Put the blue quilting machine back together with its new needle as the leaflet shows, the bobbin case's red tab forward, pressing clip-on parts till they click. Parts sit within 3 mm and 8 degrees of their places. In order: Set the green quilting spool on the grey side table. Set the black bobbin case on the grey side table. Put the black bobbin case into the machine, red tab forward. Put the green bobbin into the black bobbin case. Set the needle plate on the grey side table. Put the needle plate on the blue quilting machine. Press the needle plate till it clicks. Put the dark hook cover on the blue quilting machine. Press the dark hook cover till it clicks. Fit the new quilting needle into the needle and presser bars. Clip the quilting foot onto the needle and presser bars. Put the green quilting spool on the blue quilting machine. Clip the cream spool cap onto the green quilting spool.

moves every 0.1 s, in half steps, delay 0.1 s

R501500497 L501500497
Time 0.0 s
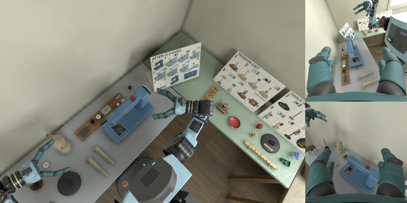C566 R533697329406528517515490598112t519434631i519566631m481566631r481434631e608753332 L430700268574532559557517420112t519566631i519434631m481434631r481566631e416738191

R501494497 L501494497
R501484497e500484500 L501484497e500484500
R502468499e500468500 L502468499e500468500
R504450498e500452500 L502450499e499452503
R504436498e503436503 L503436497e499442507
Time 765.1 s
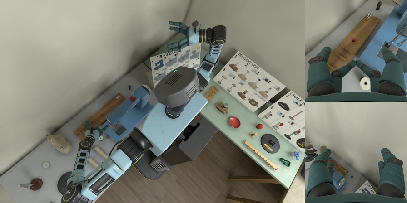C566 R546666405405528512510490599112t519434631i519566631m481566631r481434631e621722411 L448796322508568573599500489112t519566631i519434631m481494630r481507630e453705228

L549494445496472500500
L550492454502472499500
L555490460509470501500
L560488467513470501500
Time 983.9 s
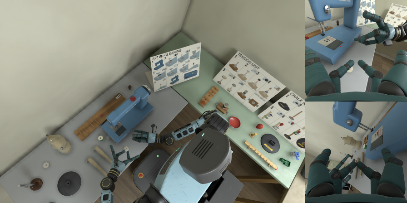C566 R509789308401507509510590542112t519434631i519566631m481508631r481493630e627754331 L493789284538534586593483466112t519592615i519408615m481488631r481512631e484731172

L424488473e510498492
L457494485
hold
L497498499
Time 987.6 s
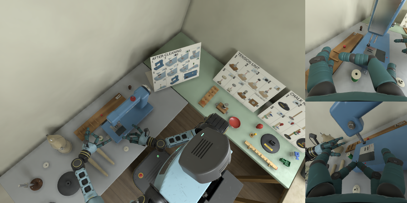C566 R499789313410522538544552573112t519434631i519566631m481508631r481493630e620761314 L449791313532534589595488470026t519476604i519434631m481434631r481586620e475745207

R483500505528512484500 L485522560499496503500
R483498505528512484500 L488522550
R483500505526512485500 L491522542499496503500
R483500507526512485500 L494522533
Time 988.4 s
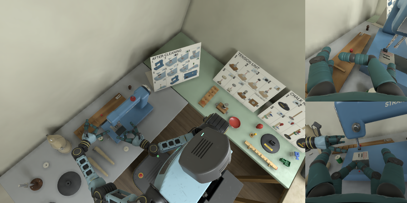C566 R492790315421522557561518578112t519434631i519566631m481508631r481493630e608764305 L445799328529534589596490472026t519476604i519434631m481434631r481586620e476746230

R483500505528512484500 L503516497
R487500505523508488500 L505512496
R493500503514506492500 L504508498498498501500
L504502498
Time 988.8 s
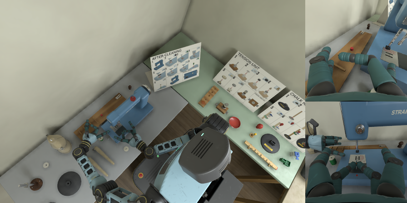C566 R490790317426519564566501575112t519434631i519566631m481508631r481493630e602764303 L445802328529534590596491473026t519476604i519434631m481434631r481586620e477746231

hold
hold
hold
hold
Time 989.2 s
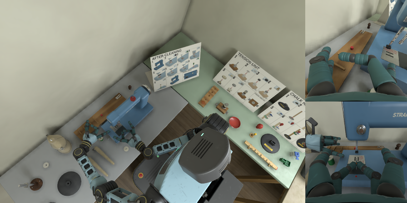C566 R489790317427519565567500575112t519434631i519566631m481508631r481493630e601764303 L445802328528535590596491473026t519476604i519434631m481434631r481586620e477746230

hold
hold
L504496500
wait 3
R490508513
R477516524
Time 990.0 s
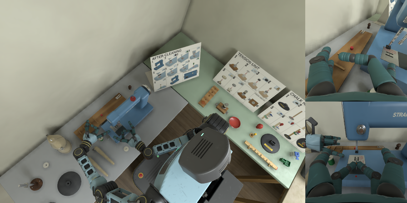C566 R489790317427519565567500575112t519434631i519566631m481508631r481493630e601764303 L445802328528535590596491473026t519476604i519434631m481434631r481586620e477746230

R466522533
R463526537
R463522537
R465518536
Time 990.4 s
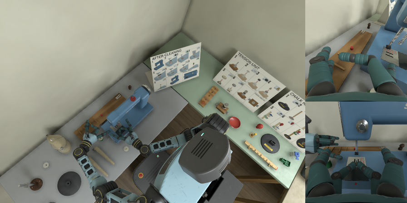C566 R483794322427519566567500575112t519434631i519566631m481508631r481493630e595764305 L445802328528535590596491473026t519476604i519434631m481434631r481586620e477746230

R476510527
hold
hold
hold
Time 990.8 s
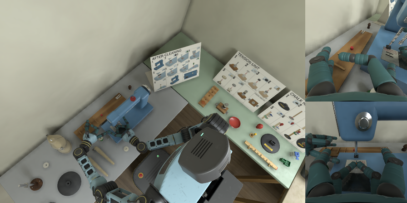C566 R480796326427519565567500575112t519434631i519566631m481508631r481493630e592763306 L445802328528534590596491473026t519476604i519434631m481434631r481586620e477747230

hold
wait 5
R493500505499500498500
R487502510
R482502514
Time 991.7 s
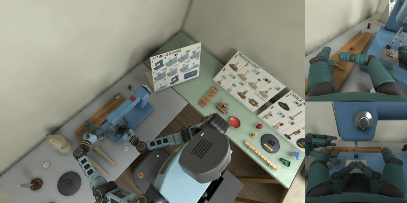C566 R479796326427519565567500575112t519434631i519566631m481508631r481493630e592763306 L445802328528534590596491473026t519476604i519434631m481434631r481586620e477746230

R484500513497500499500
R487498512
R491498510
hold
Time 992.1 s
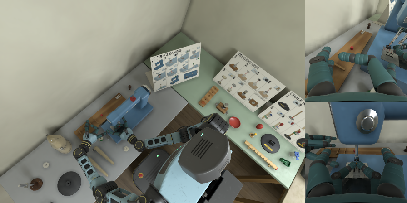C566 R476796328427521565567500575112t519434631i519566631m481508631r481493630e589763306 L445802328528534590596491473026t519476604i519434631m481434631r481586620e477746230

R498498505
hold
hold
hold
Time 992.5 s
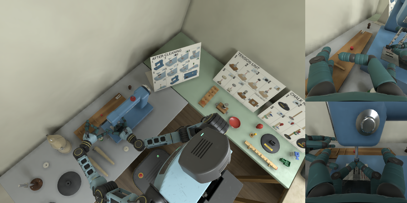C566 R476796329427521565567500575112t519434631i519566631m481508631r481493630e588763306 L445802328528534590596491473026t519476604i519434631m481434631r481586620e477747230

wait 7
R502496499
R502494499
R503492501
hold
hold
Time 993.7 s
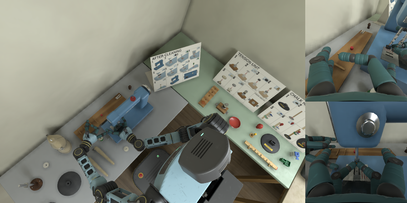C566 R476795329427521565567500575112t519434631i519566631m481508631r481493630e588763306 L445802328528534590596491473026t519476604i519434631m481434631r481586620e477746230

hold
hold
hold
hold
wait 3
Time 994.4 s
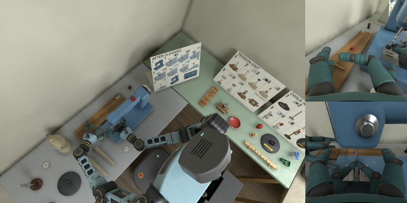C566 R476795329427521565567500575112t519434631i519566631m481508631r481493630e588763306 L445802328528534590596491473026t519476604i519434631m481434631r481586620e477746230

R504498498
R504496498
R504494498
R502492499
hold
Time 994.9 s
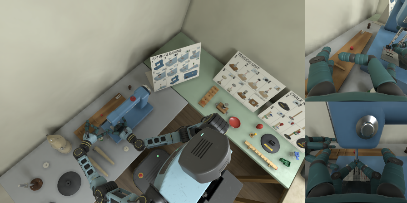C566 R476795329427521565567500575112t519434631i519566631m481508631r481493630e589763306 L445802328528534590596491473026t519476604i519434631m481434631r481586620e477746230

hold
hold
hold
hold
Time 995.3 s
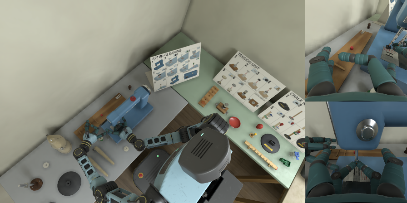C566 R476794329427521565567500575112t519434631i519566631m481508631r481493630e589763306 L445802328528534590596491473026t519476604i519434631m481434631r481586620e477746230

hold
hold
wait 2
R503498501 L515502511
R503498503 L527506524
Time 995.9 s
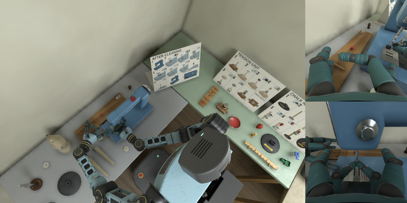C566 R476794329427521565567500575112t519434631i519566631m481508631r481493630e589763306 L445802328528534590596491473026t519476604i519434631m481434631r481586620e477746230

L537508532
L538506536
L536504531
L530502527
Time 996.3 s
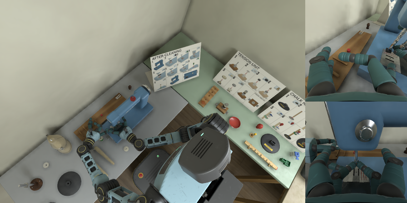C566 R476794329427521565567500575112t519434631i519566631m481508631r481493630e589763306 L451803333528534590596491473026t519476604i519434631m481434631r481586620e479748233

L523500519
L516500513
hold
hold
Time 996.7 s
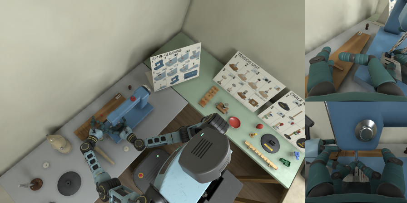C566 R476794329427521565567500575112t519434631i519566631m481508631r481493630e589763306 L453804336528534590596491473026t519476604i519434631m481434631r481586620e480748234

L504498500
hold
hold
hold
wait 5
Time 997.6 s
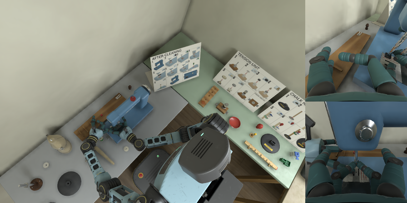C566 R476794329427521565567500575112t519434631i519566631m481508631r481493630e589763306 L453804336528534590596491473026t519476604i519434631m481434631r481586620e480748234

L504500500
L504502500
L505502502
L506502504
L507500506r500502498
L509500507r500505495
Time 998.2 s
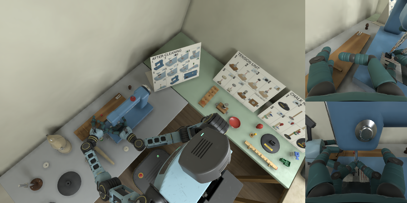C566 R476794329427521565567500575112t519434631i519566631m481508631r481493630e589763306 L454804336528534590596491473026t519476604i519434631m481434631r481586620e481748235

hold
L506498504r500501498
Lr500498501
Lr500496503
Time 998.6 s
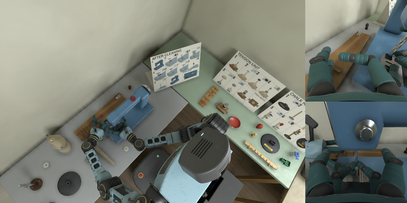C566 R476794329427521565567500575112t519434631i519566631m481508631r481493630e589763306 L454804337528535590596491473026t519476604i519434631m481434631r481590616e481748235

Lr500492506
Lr500491507
Lr500494506
Lr500494505
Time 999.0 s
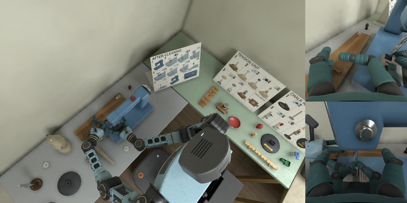C566 R476794329427521565567500575112t519434631i519566631m481508631r481493630e589763306 L455804337528534590596491473026t519476604i519434631m481434631r481585620e481748235

R502498499
Lr500496503
Lr500498501
L504500500501500502500r500501499
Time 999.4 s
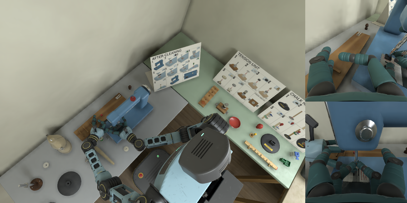C566 R476794329427521565567500575112t519434631i519566631m481508631r481493630e589763306 L455804337529535589596490473026t519476604i519434631m481434631r481584622e481748235

L507500501r500506494
L510500503r500505495
L510498503r500502497
L510498503r500501499
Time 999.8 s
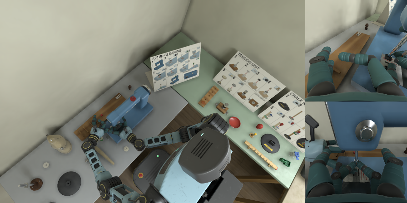C566 R476794329427521565567500575112t519434631i519566631m481508631r481493630e589763306 L455804338528535589596491473026t519476604i519434631m481434631r481587619e481748235

hold
Lr500499502
Lr500494506
hold
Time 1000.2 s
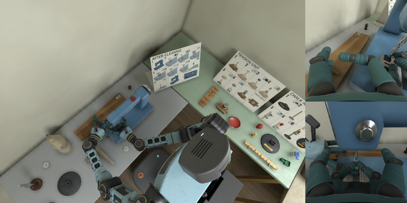C566 R476794329427521565567500575112t519434631i519566631m481508631r481493630e589763306 L456804338528534589596491473026t519476604i519434631m481434631r481588618e481749235

Lr500491507
Lr500491506
Lr500500499
Lr500506495
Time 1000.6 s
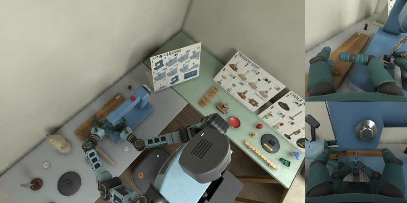C566 R476794329427521565567500575112t519434631i519566631m481508631r481493630e589763306 L456804338529534589596491473026t519476604i519434631m481434631r481584622e481749235

Lr500506494
Lr500503497
Lr500501498
L504496498500500500500r500499500
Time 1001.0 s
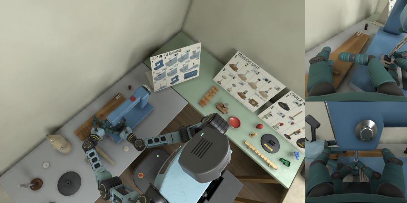C566 R476794329427521565567500575112t519434631i519566631m481508631r481493630e589763306 L456804338528534589596491473026t519476604i519434631m481434631r481588618e481749235

L504496498499500498500
L502496499498500496500r500497503
L502496499500500494500r500497503
Lr500497504
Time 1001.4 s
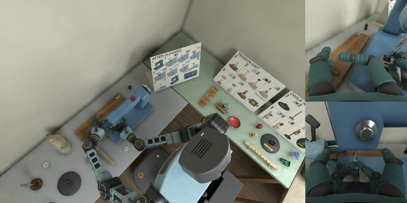C566 R476794329427521565567500575112t519434631i519566631m481508631r481493630e589763306 L456804338529535589596490473026t519476604i519434631m481434631r481587618e481749235

Lr500496504
hold
Lr500498502
Lr500502498
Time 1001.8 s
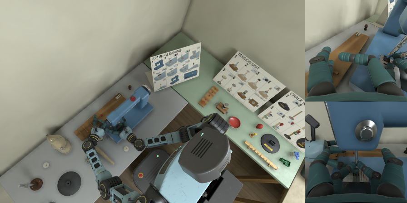C566 R476794329427521565567500575112t519434631i519566631m481508631r481493630e589763306 L456804338529534589596488473026t519476604i519434631m481434631r481584622e481748235

Lr500506495
Lr500506495
Lr500506495
Lr500506494
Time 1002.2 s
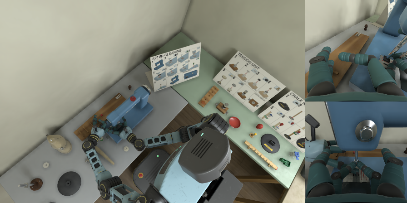C566 R476794329427521565567500575112t519434631i519566631m481508631r481493630e589763306 L456804338529534589596488473026t519476604i519434631m481434631r481588619e481748235

Lr500503497
Lr500499501
Lr500496503
L504498498499500503500r500495504
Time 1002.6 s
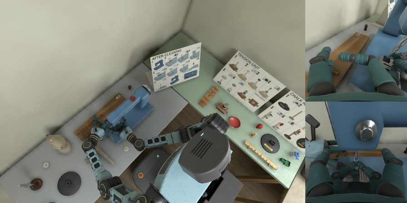C566 R476794329427521565567500575112t519434631i519566631m481508631r481493630e589763306 L456804338529534589596488473026t519476604i519434631m481434631r481592616e481748235

L504498498500500504500r500496503
L504500498r500497502
L501500497502500504500
hold
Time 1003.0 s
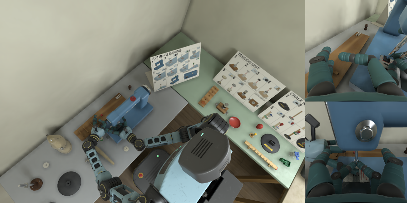C566 R476794329427521565567500575112t519434631i519566631m481508631r481493630e589763306 L456804338529535589596489473026t519476604i519434631m481434631r481587619e481749235

hold
hold
hold
hold
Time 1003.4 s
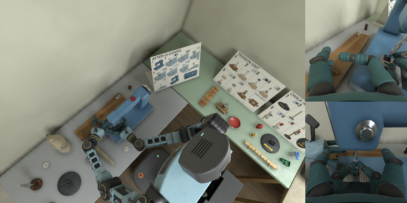C566 R476794329427521565567500575112t519434631i519566631m481508631r481493630e589763306 L456804338529534590596490473026t519476604i519434631m481434631r481586620e481749235

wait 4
L500498496
L498496490
L493494483
L492492480501500502500
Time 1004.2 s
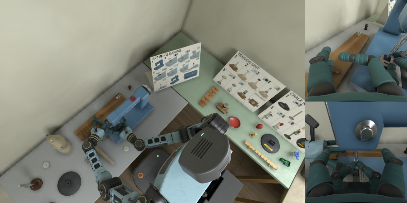C566 R476794329427521565567500575112t519434631i519566631m481508631r481493630e589763306 L455804337529534590596490473026t519476604i519434631m481434631r481586620e481749234

R504498498 L493488477507494508500e496506465
L497484476516490513500e508516451
L499480477522484517500
L501478476525482520500
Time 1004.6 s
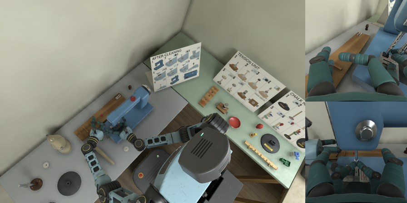C566 R476794329427521565567500575112t519434631i519566631m481508631r481493630e589763306 L454802334524531592597495476026t519476604i519434631m481434631r481586620e481751227

L499478477526482522500
L499480477525482520500
L500486483519486514500
L501492491512492508500
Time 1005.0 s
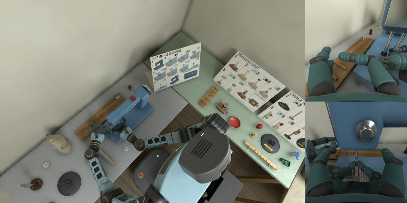C566 R476794329427521565567500575112t519434631i519566631m481508631r481493630e589763306 L453799330512521597599509486026t519476604i519434631m481434631r481586620e487755220

hold
hold
hold
hold
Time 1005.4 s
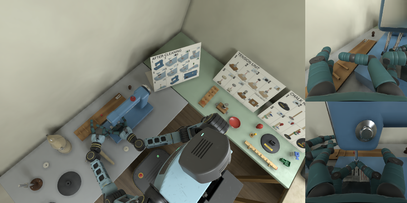C566 R476794329427521565567500575112t519434631i519566631m481508631r481493630e589763306 L453798329510517598599511488026t519476604i519434631m481434631r481586620e489756220

Lr500494504
hold
hold
hold
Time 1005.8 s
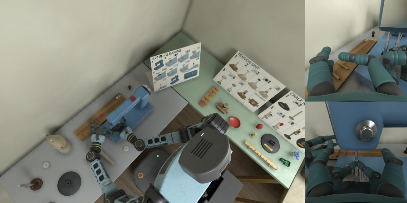C566 R476794329427521565567500575112t519434631i519566631m481508631r481493630e589763306 L453798329510517598599511488026t519476604i519434631m481434631r481582623e489756220

hold
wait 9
L508498503
L511500506
L515500511
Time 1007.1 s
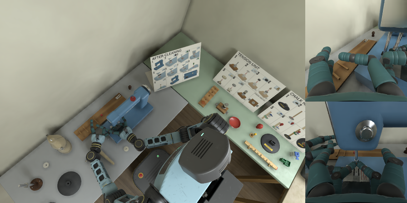C566 R476794329427521565567500575112t519434631i519566631m481508631r481493630e589763306 L453798329510517598599511488026t519476604i519434631m481434631r481580624e489756220

L515500511
L513500510
hold
L508498503
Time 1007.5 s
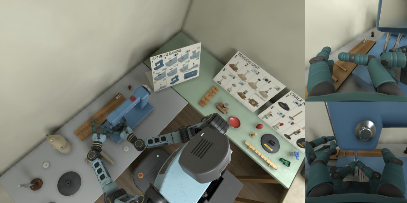C566 R476794329427521565566501575112t519436632i519566631m481508631r481493630e589763306 L455799331510517598599511488025t519475604i519434631m481434631r481580624e490756221

hold
hold
hold
hold
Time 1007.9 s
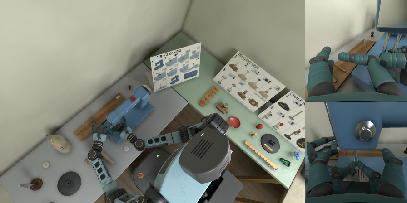C566 R476794329427521565566501575112t519436632i519566631m481508631r481493630e589763306 L455799331510517598599511488025t519475604i519434631m481434631r481580624e490756221

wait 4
L503500503
R499498498 L506502504
L507502506
L507500506
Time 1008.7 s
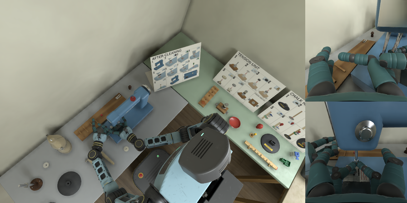C566 R476794329427521565566501575112t519436632i519566631m481508631r481493630e589763306 L455799332510517598599511488026t519475604i519434631m481434631r481580624e490756221

L506500504
Lr500499501
hold
Lr500498502
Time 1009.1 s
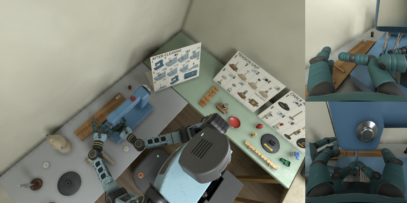C566 R476794329427521565567500575112t519436631i519566631m481508631r481493630e589763306 L456799332510517598599511488026t519476604i519434631m481434631r481580624e490757222

hold
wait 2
Lr500499500
Lr500503497
Lr500506495
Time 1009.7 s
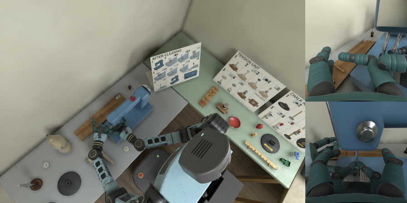C566 R476794329427521565567500575112t519436631i519566631m481508631r481493630e589763306 L456799332510517598599511488026t519476604i519434631m481434631r481579625e490757222

L503498501r500506494
Lr500504496
L504498500500500504500r500501499
Lr500497503
